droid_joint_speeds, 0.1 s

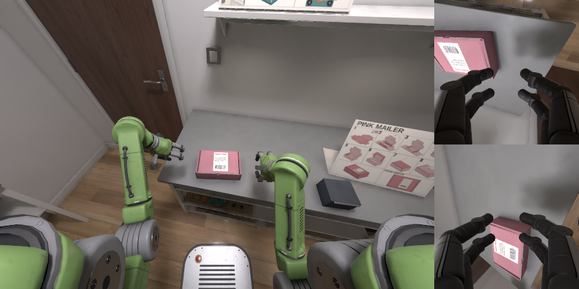R joints -3 -48 68 114 40 -123 -134, 436 -191 170, 57 -2 -82, -82 3 -57, 39, tips 18 -28 147, 18 28 146, -18 28 146, -18 -27 146. L joints 11 -29 86 72 77 -143 -39, 496 191 171, 32 -27 -91, 13 96 -25, 40, tips 19 28 147, 18 -28 146, -18 -28 146, -18 27 146. Torso joints 663. Base. Head 0 50. Camera 109 0 706, 64 0 -77, 0 -100 0

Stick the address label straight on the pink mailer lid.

done
